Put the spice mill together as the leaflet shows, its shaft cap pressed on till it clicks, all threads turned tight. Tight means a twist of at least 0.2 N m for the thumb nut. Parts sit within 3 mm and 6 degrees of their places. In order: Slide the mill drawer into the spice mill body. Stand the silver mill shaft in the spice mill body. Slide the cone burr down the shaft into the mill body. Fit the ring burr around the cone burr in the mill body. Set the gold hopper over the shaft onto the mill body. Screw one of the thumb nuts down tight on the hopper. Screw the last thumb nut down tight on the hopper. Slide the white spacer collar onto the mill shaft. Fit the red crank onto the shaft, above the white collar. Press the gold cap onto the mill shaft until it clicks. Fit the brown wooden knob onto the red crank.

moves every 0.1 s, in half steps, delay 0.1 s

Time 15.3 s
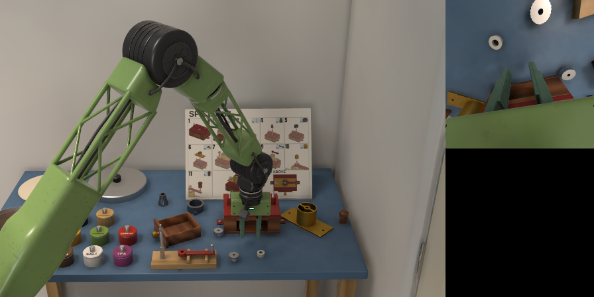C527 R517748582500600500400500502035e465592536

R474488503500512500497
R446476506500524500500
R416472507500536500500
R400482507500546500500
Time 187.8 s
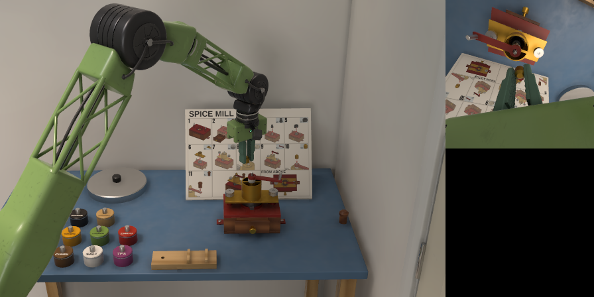C527 R516703614500600500420500440017e449584540

R518518478500462500500
R507530491500484500500
R502526500
hold
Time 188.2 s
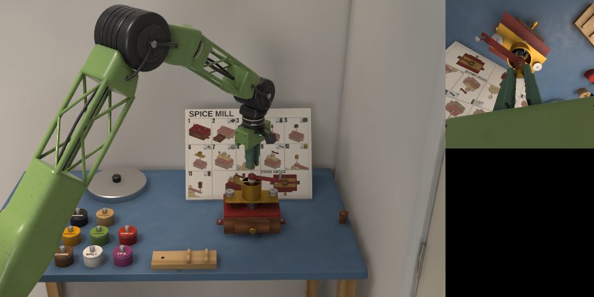C527 R519707610500600500436500424017e451584538

hold
R500500500500498500500
hold
hold
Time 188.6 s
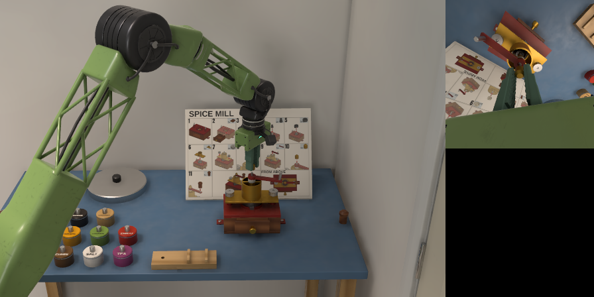C527 R519707610500600500436500423017e451584538

hold
R500504500
R500508500
R500512500
R498512500
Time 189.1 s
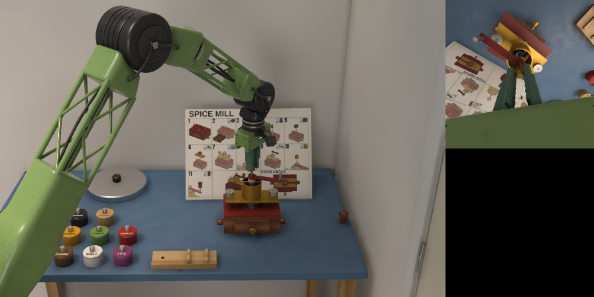C527 R519709610500600500436500423017e452585538

R500510500
R500510500
R500510500
R500510500
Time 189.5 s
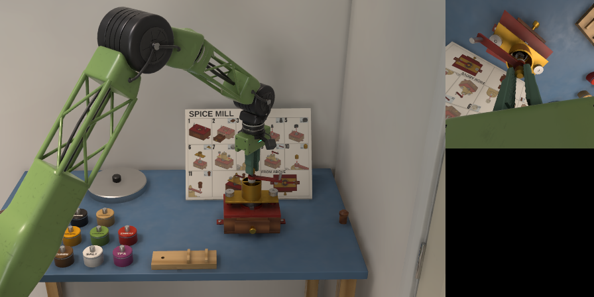C527 R519711610500600500436500423017e452586539

R500508500
R500508500
R500506500
hold
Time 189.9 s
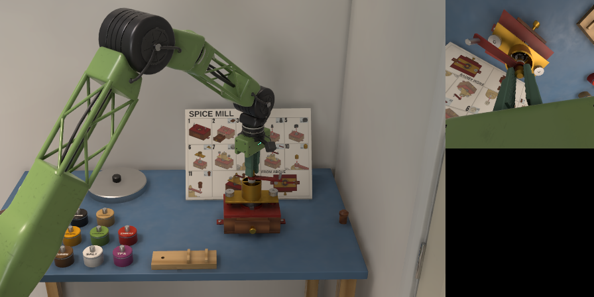C527 R519713610500600500436500423017e453586539

hold
hold
R500506500
R500510500
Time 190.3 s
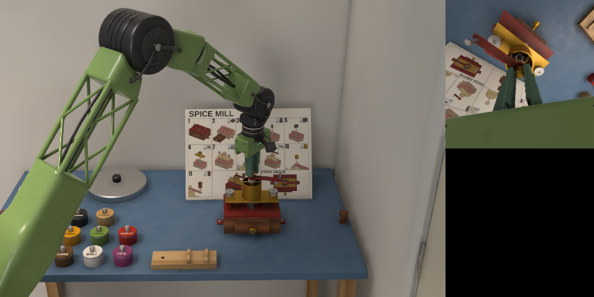C527 R519713610500600500436500423017e453586539

R500514500
R500516500
R500520500
R500524500
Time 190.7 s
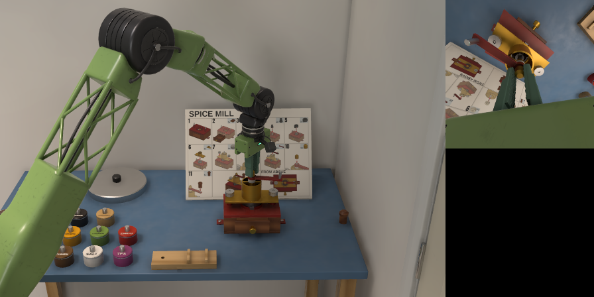C527 R519713610500600501436500423017e453586539

hold
hold
hold
R500514500
R500506500
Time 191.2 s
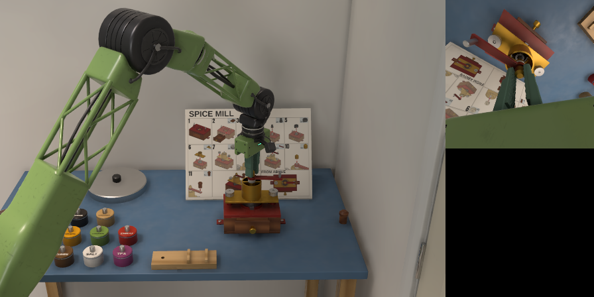C527 R519713610500600501436501423017e453586540

R500504500
hold
hold
R500500500
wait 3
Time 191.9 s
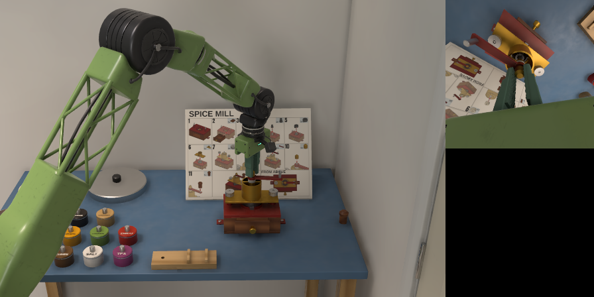C527 R519713610500600500436500423017e453586540

R500500500500500500510
hold
hold
hold
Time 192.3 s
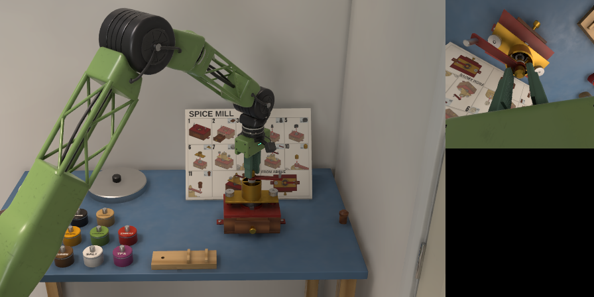C527 R519713610500600501436500423027e453586539

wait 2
R507482491500506498516
R516470480500516498500
R536482456504536496500
R557512434505556493500
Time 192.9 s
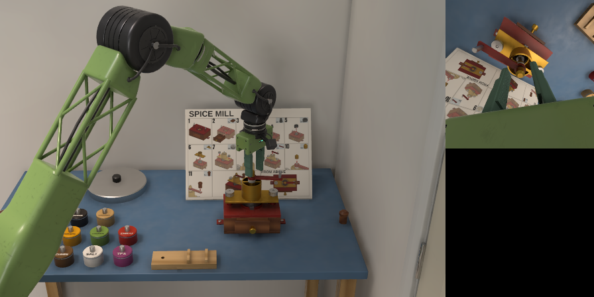C527 R522709607501600501430501429043e452585537

R570526420507564491500
R568528420507566491500
R568530420505566491500
R568530420505566491500
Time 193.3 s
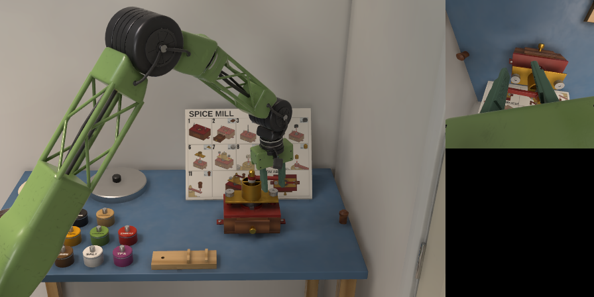C527 R536714591508600504405509469043e458583529

R567530429505566491500
R568528443507566491500
R568530463509564491500
R568528481511564491500
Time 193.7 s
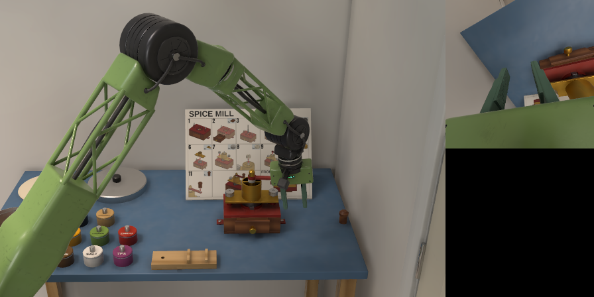C527 R552721576516599503404515523043e468587523

R565528503511562491500
R565528521513562491500
R565528541515560490500
R564526558517560490500
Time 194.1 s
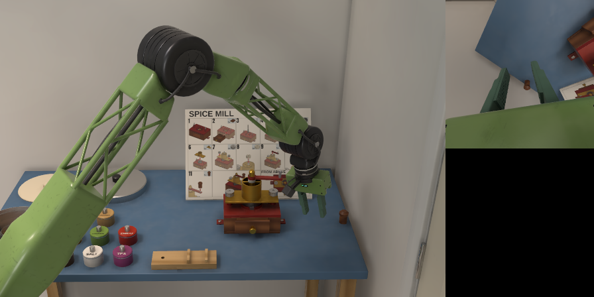C527 R566727580524597503425516564043e476595527

R564528570517560490500
R564528574517560492500
R564526574517558492500
R562526574517558490500
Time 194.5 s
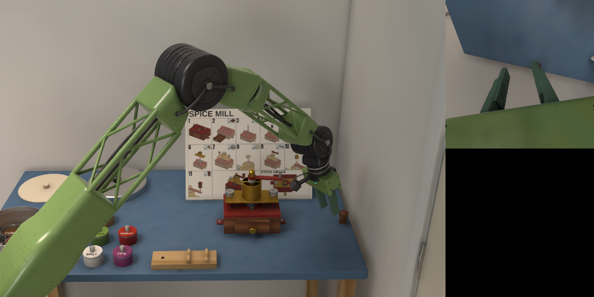C527 R580733595530595503461510591043e483608537

R559528568517556490500
R553528563515550492500
R537528544512536495500
R521526528508520495500
